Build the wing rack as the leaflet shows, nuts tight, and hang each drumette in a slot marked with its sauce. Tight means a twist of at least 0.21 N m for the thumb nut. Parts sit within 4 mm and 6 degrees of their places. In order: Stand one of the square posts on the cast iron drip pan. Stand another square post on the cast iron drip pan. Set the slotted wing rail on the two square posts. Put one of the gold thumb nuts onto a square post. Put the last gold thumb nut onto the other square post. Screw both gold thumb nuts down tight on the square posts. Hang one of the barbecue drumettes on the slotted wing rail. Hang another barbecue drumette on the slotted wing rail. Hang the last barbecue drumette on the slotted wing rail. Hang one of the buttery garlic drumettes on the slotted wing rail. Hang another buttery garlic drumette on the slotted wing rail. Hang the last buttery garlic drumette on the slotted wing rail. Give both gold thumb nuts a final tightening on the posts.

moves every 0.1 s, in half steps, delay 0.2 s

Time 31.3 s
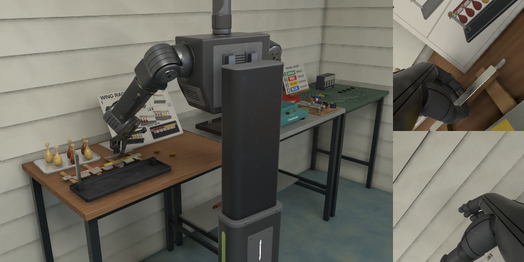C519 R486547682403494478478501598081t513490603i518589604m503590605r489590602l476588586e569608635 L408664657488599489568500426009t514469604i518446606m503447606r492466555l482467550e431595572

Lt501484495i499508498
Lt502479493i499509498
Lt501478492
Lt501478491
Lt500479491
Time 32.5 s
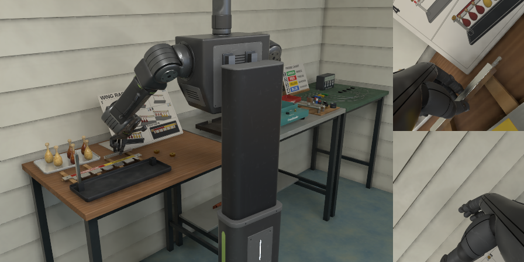C519 R486547682403494478478501598081t513490603i518589604m503590605r489590602l476588586e569608635 L408658657488599489568500427007t513467605i518447607m502448606r492466555l482467550e429594571

L500458498
L500474498
hold
hold
hold
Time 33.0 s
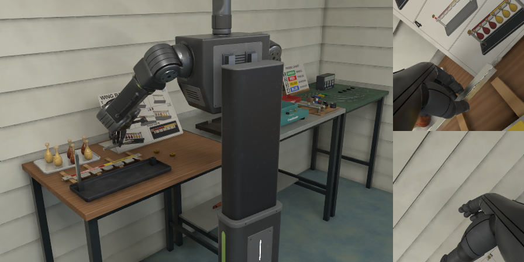C519 R486547682403494478478501598081t513490603i518589604m503590605r489590602l476588586e569608635 L408651657488599489568500427007t513467605i518447607m502448606r492466555l482467550e426593569

L513490493507500490500
L525484486513498481500
L540476475522496468500
L550468467529494458500e477510430
L559462462535492452500e478510418
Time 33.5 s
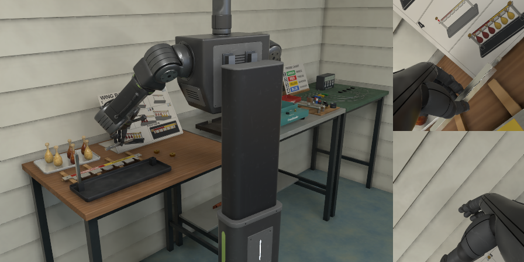C519 R486547682403494478478501598081t513490603i518589604m503590605r489590602l476588586e569608635 L412649655499600496568498427007t513467605i518447607m502448606r492466555l482467550e424594564

L563460460538492449500
L565462460538492447500
L567462461538492445500
L569462461538492445500
L569464461538492445500
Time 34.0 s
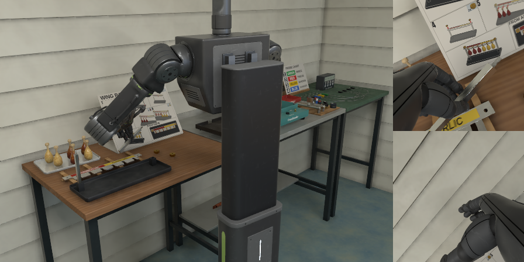C519 R486547681403494478478501597081t513490603i518589604m503590605r489590602l476588586e569608635 L429640647539588528571490430007t513467605i518447607m502448606r492466555l482467550e421597545

L569464461540492445500
L569466461540492447500
L565472462538492449500
L559484466533492454500
L542512477522494468500
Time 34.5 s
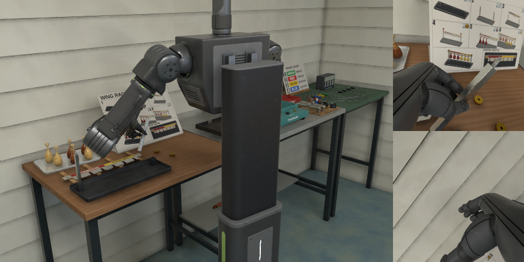C519 R486547681403494478478501597081t513490603i518589604m503590605r489590602l476588586e569608635 L443632640564557551570483431007t513467605i518447607m502447606r492466555l482467550e426600527

L527536486513498481500
L513534493507500490500
L504518496
hold
hold
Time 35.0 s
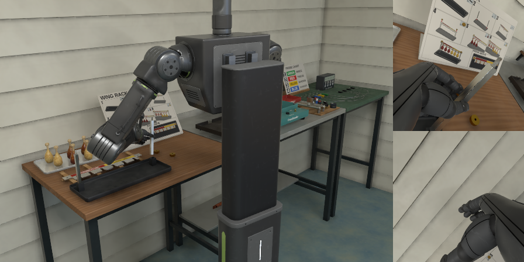C519 R486547682403494478478501598081t513490603i518589604m503590605r489590602l476588586e569608635 L449636638571540558568479430007t513467605i518447607m502447606r492466555l482467550e430602522

hold
L504508500498498500500
L504518502496498500500
L504520502
L502512502
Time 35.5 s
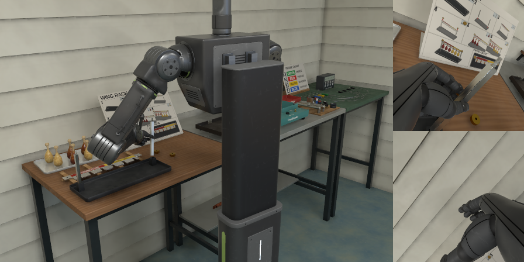C519 R486547681403494478478501598081t513490603i518589604m503590605r489590602l476588586e569608635 L450638638571541558569478431007t513466605i518447607m502447606r492466555l482467550e431603522

L502506506
L503502508
L502500500508500501500
L501500490516500499500
L502500478526500498500
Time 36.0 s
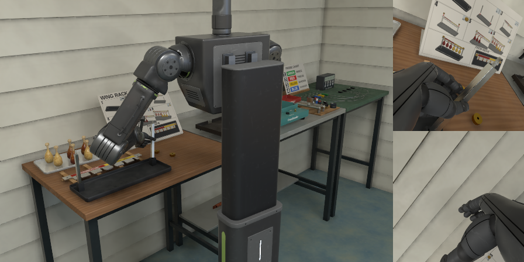C519 R486547682403494478478501598081t513490603i518589604m503590605r489590602l476588586e569608635 L450640639571540558569479431007t513466605i518447607m502447606r492466555l482467550e431604524

L500500472534500498500
L500504468538500499500
L498506468538500499500
L500506472532500498500e488492501
L499504480522500500500
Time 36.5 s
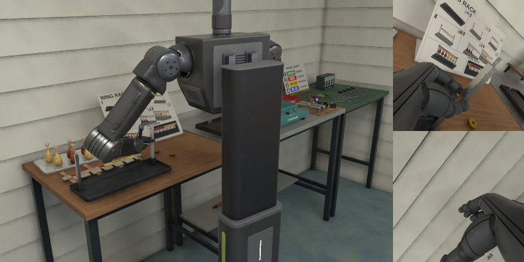C519 R486547681403494478478501598081t513490603i518589604m503590605r489590602l476588586e569608635 L449640633571522567569498428007t513466605i518447607m502448606r492466555l482467550e427599521

L503502488512500499500
hold
hold
hold
L500512494504500500500
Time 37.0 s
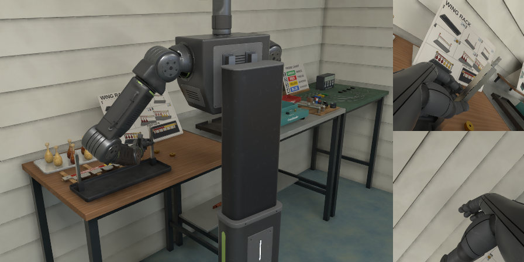C519 R486547681403494478478501598081t513490603i518589604m503590605r489590602l476588586e569608635 L449641632571516568569503428007t513466605i518447607m502447606r492466555l482467550e427600521

L501526492506500500500
L503534492
L502530496
L502520498
hold
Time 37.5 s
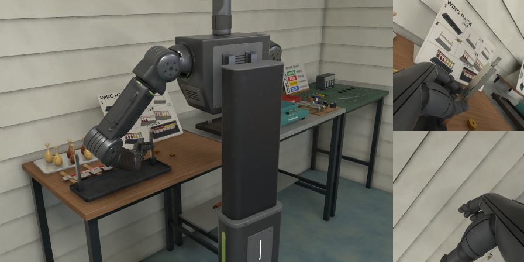C519 R486547682403494478478501598081t513490603i518589604m503590605r489590602l476588586e569608635 L449646631571514569569505428007t513466605i518447607m502447606r492466555l482467550e428601523

hold
hold
L500500496t499498499i500505499m500505498
L498500496t500501500i499500500m500501500
Li500499500m500499500
L497498492t500500499i500498500m500498500
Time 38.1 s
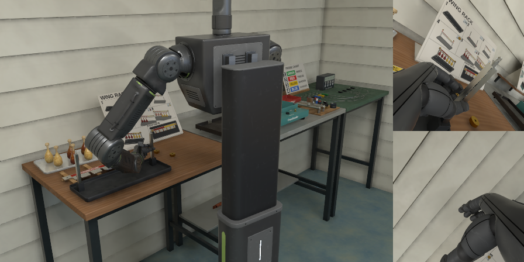C519 R486547681403494478478501598081t513490603i518589604m503590605r489590602l476588586e569608635 L449647631571514569569505428008t513468605i518447607m502447606r492466555l482467550e428601524

L481492479t500501500i500498500m500498500
L466486466t500502500i499497500m500497500
L461484459t500510500i500494499m501493499
L466486464t500515500i501491499m502488499
L480490476t500515500i502491499m502488499
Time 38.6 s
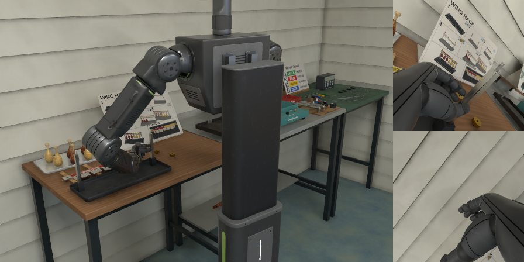C519 R486547682403494478478501598081t513490603i518589604m503590605r489590602l476588586e569608635 L445646627571515569569505428014t513470605i518443607m502443607r492466555l482467550e424597520

Lm502494499
Li501498499m501500499
hold
hold
hold
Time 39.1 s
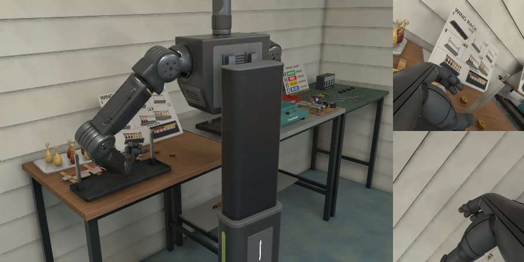C519 R486547681403494478478501598081t513490603i518589604m503590605r489590602l476588586e569608635 L441644623571515569569505428040t513486605i520434605m505433605r492466555l482467550e423595518

L490490499493500508500t500503499i500498500m500499500
L478478500485500517500t500508499i500493500m500493500
L462466501474500526500t500513500i500487501m500488501
L452456501465500536500t500513500i500488500m500487500
L446450502459500541500
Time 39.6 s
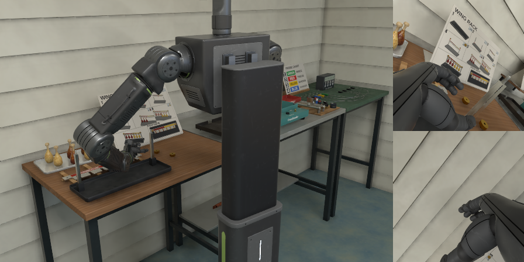C519 R486547681403494478478501598081t513490603i518589604m503590605r489590602l476588586e569608635 L439642623570523568569505428050t513492604i520429605m505429605r492466555l482467550e420591516

L444450502457500545500
L442458502455500547500i500499500
L442468502455500547500
L440482504455498547500
L440496504455498547500
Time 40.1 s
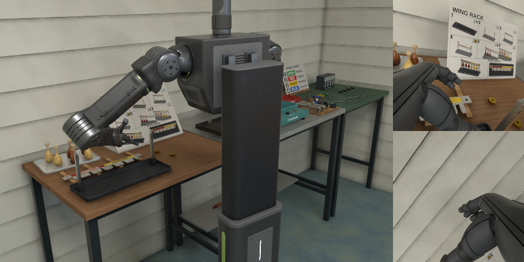C519 R486547681403494478478501598081t513490603i518589604m503590605r489590602l476588586e569608635 L424634623553568551567503426071t513503604i520419605m505419605r492466555l482467550e416584512

L439512506455498547500
L441524506455500547500
L442536504455500547500
L446542504455498545500
L454554505461498539500
